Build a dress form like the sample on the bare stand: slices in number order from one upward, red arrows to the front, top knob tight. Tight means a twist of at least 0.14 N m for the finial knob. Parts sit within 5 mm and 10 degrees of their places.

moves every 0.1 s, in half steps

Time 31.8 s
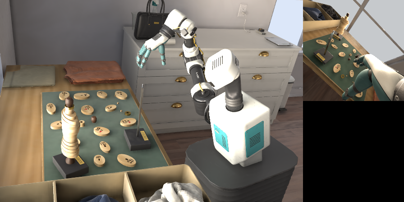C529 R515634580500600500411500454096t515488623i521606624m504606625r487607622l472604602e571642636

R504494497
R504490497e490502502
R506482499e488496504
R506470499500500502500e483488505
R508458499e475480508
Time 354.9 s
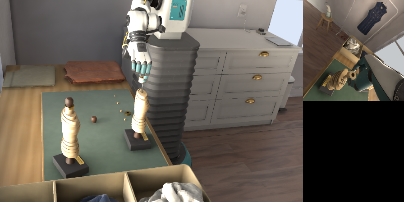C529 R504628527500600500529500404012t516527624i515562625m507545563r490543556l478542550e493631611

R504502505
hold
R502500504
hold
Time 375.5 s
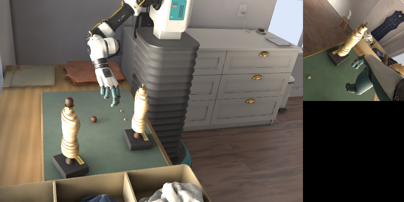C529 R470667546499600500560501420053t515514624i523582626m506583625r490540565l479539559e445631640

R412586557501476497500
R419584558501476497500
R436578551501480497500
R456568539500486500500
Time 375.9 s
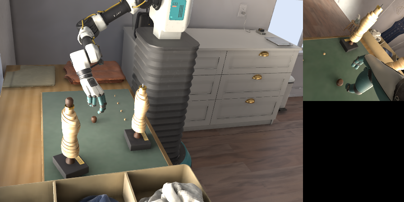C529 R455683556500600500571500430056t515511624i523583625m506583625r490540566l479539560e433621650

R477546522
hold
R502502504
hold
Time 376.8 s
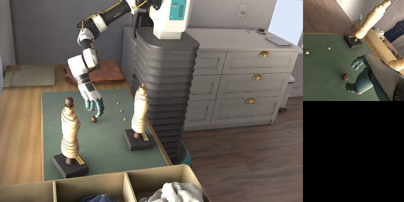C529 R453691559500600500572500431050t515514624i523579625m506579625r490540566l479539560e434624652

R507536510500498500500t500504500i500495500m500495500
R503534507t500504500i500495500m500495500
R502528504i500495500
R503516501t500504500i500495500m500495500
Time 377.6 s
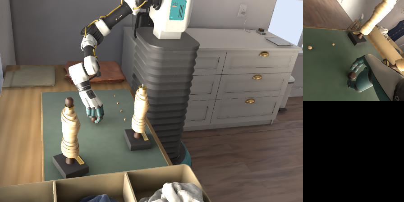C529 R454699560500600500573500432030t515523624i523568625m506568625r490540566l479539560e438630652

Rt500504500i500495500m500495500
Rt500505500m500495500
Rt500505500i500495500
Rt500502500i500495500
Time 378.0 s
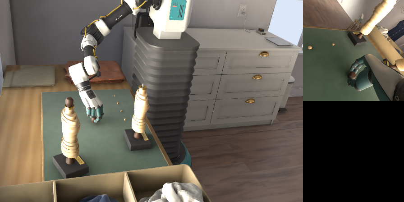C529 R454699560500600500573500432021t515527625i523563625m506564625r490540566l479539560e438630652

Rt500499500i500495500m501500500
Rt500505498i500499499m500498499
Rt501514496i499497498m500494498r500500498l500500498
Rt502518495i499496498m500493497r500500497
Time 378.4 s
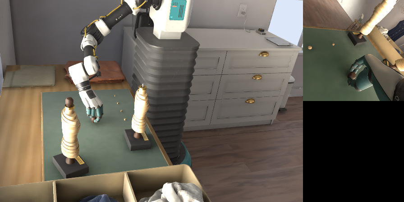C529 R454699560500600500573500432019t515528624i524561625m506563625r490540566l479539559e438630652

Rt501515496i499494498m500493497l501500497
Rm500492497r500500497
Rr500500497l501501498
Rt501514496l501500498
Rt501515496r500500497l500500498
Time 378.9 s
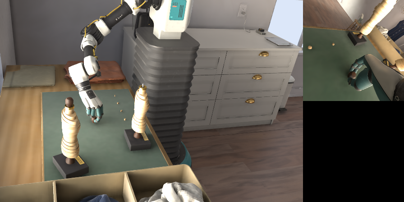C529 R454699560500600500573500432018t516529624i524561625m507563625r490540561l479540555e438630652

Ri499493498m499491497l500500498
R503488501t501516496r500501497l500500498
R504470500m499491496r500501497l500501498
R510442493500502500500t501516495l500501498
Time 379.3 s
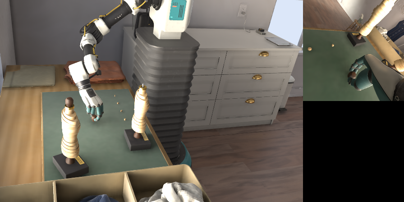C529 R454696560500600500573500431017t516530624i524560625m506563625r490541558l479540553e437629653

R522416481t501517495m500490496r500501498
R535400466500504500500i498493498l500501499
R550394452m500490496r499501499l500501499
R557392442t501518495r499501499
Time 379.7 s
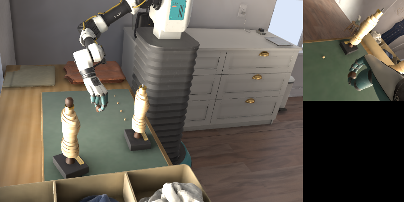C529 R461677553500600500571500430017t516530624i523561625m506563625r490542556l478542551e435624649

R559390438500502500500t501518494i499492497r499502499
R556388440m500489495
R555388443t501519494
R555386443
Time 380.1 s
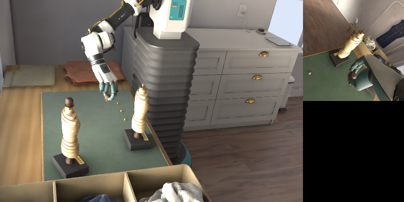C529 R471656540500600500571500429017t516530624i524560625m507563625r490543556l478542551e446627635

R554388445
R558386446500498500500
R561390447
R574400451500498500500
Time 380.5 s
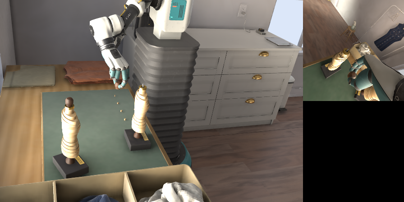C529 R482635529500600501571500430017t516530624i524560625m507563625r490543556l478542551e463624616

R588418462498496501500
R593444476
R583472487
R556492497
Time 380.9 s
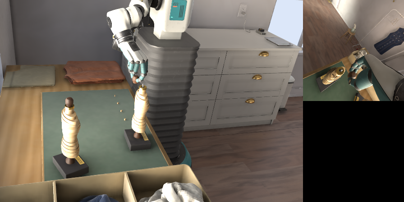C529 R498626523500600500572500431017t516530624i524560625m507563625r490543556l478542551e482619605

R527498500
hold
hold
R502496504500498500500
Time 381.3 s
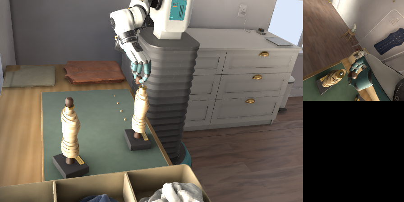C529 R500626523500600500572500431017t516530624i524560625m507563625r490543556l478542551e484620605

hold
hold
hold
hold
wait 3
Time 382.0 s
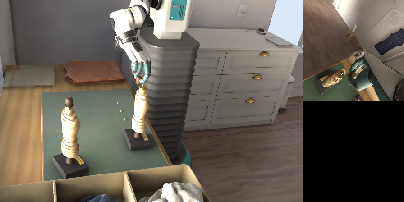C529 R500626523500600500573500432017t516530624i524560625m507563625r490543556l478542551e485619605

R508498512
R515498522
R520498528
R520498528
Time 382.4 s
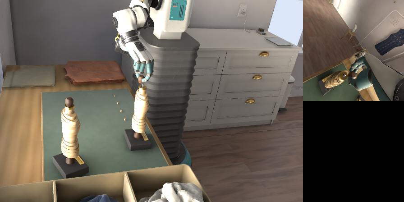C529 R503627526500600500573500431017t516530624i524560625m507563625r490543556l478542551e485622606

R516500519
R510502511
R504500505
R502500504
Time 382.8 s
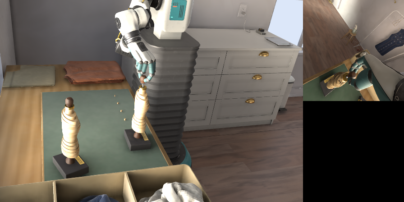C529 R505627528500600500573500432017t516530624i524560625m507563625r490543556l478542551e485624607

hold
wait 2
R501498502
R501500502
R501502502
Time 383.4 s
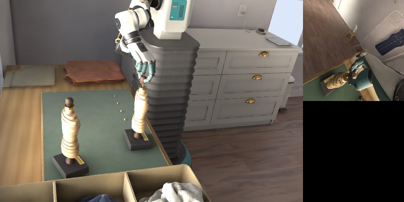C529 R504628528500600500573500432017t516530624i524560625m507563625r490543556l478542551e485624608

R502502504
R502502504
R502502504
R502504504
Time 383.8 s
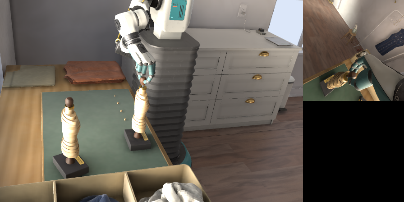C529 R504629528500600500573500432017t516530624i524560625m507563625r490543556l478542551e485625608

R502506504
R502504504
R501502502
R501500502
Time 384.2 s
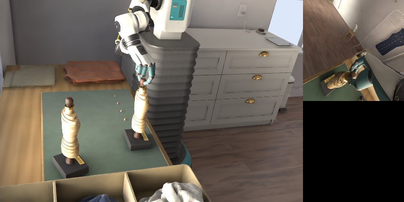C529 R505631528500600500573500432017t516530624i524560625m507563625r490543556l478542551e485626609

hold
hold
hold
R501496502500506500500t500521493i498491497m499487494
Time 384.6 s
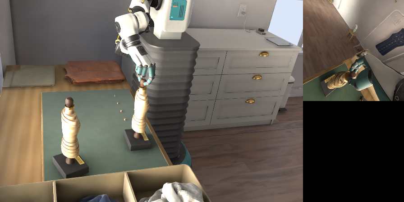C529 R505631528500600500573500432017t516530624i524560625m507563625r490543556l478542551e485626609

R501496502500534500500t500524492i498490497
R501496502500564500500m499486494
R501496502501582502500
R500496500501586502500t501524491
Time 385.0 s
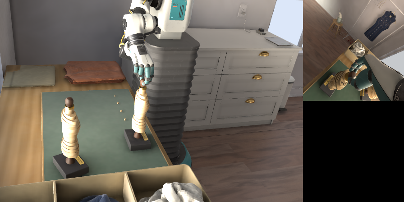C529 R505631528500600501539500408017t516530624i524560625m507563625r490543556l478542551e489631611

R500496500501586502500
R501496502500586500500
R499496503500588500500
R499496503500586500500
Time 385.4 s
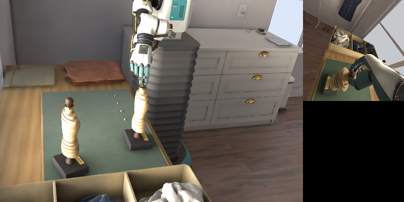C529 R505631528502600500488500401017t516530624i524560625m507563625r490543556l478542551e503633613

R499496503501586502500
R499494503501586502500
R499494503501586502500
R499494503499586503500
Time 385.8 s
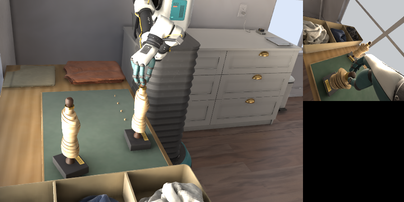C529 R505631527502600500430501428017t516530624i524560625m507563625r490543556l478542551e515629611

R500494504499586503500
R501494502500586500500
R501494502500566500500
R502494504500536500500
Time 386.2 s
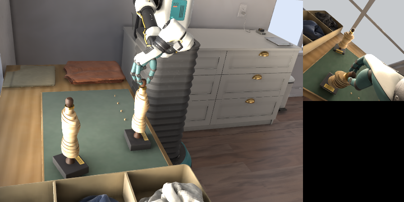C529 R504631527500600499404500471017t515530624i524560625m507563625r490543556l478542551e521620606

hold
hold
R502494504t501523492
R500494504t500511497i499496498m500493497
R498494505501492502500t500499500i500501500m500501500
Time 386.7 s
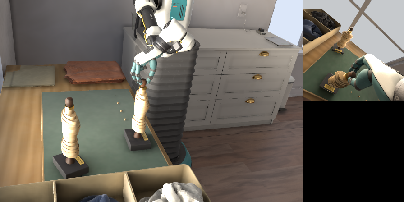C529 R504631527501600499404500472018t515529624i524560625m507563625r490543556l478542551e521619606

R500494504501456502500t500498500i500502500m500502500
R502496504500414500500t500496500i500504500m500504500
R502496504500390500500t499494500i500509500m500507500r500498502l500499502
R500496504500384500500i500509500r500499504l501498503
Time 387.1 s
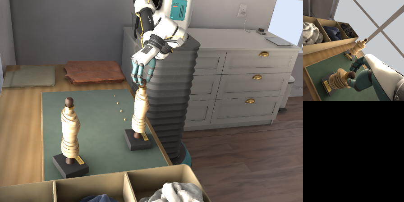C529 R504631527500600500427500432026t516525624i524565625m507568625r490543556l478542551e517627610

R501496502500382500500t499498500i500505500m500503500r500498507l501498506
R503498501500384500500l500500504
R504498503499384498500t500501500m500499500r500500504l500499502
R504496505499384498500t500501500r500500502l500500502
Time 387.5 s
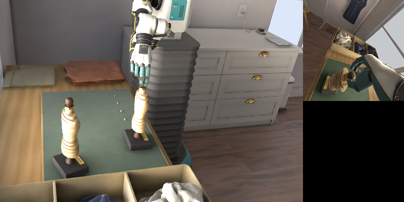C529 R505631527500600500507500400032t515523624i524570625m507570625r490541563l478540557e502633612

R503496505499382498500r500500502
R503496505500384500500i499500500r500500502
R502496504501384497500r500500502l501500501
R502496504501384497500l501500501
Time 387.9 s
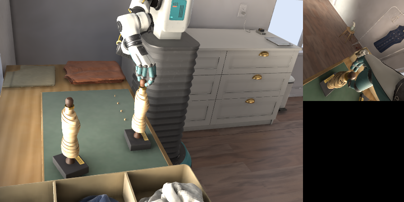C529 R505631528499600500569501427031t515524624i524570625m507570625r490541565l478540558e486627609

R502494504501390497500r500499501
R503494505502396499500l500499501
R503494505499424498500
R503496505499462498500
